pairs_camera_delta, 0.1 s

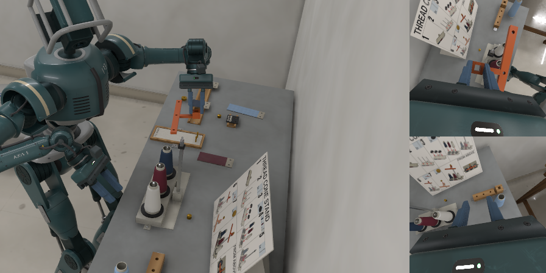R -255 158 1391, 62 73 29, -29 56 -78, 40. L -28 -87 1657, 0 100 5, -100 0 4, 25. Base. Camera 1283, 9 -79 -60

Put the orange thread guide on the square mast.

R: position x=+0 y=+0 z=+0 rotation rx=+0.0 ry=+0.0 rz=+0.0 | L: position x=-30 y=+25 z=-33 rotation rx=-1.2 ry=+5.4 rz=+3.9 grip=-25 | base forward=+0 left=+0 turn_left=+0.0
